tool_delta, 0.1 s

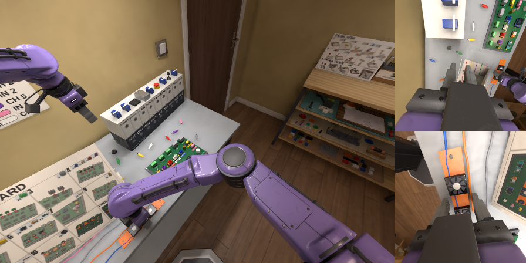R -212 667 154, 0 100 -1, -79 1 61, 56. L -395 381 423, 10 98 14, 78 0 -62, 23. Base. Camera 1544, 0 74 68, 100 0 0

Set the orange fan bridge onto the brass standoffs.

R500500504500500500500 L500500500 B500500500
